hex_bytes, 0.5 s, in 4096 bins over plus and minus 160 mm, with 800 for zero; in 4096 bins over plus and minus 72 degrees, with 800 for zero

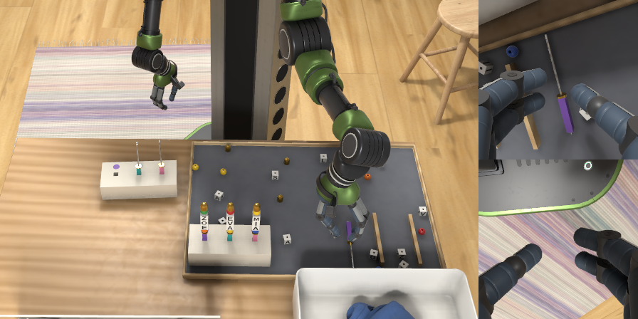R -207 1554 1721, -1 100 0, -62 0 -78, 27, tips 0 -23 145, 12 22 147, -12 22 147. L 255 1192 910, 23 95 -22, -89 30 34, 21, tips 0 20 146, 12 -18 147, -12 -18 147. Base. Camera 2102, 2 73 68, 100 -2 0

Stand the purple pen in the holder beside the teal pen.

8048007FF800800800C8B80080080080080080080080080063E7A38516AD72E658D52800800800800800800800800800800800800
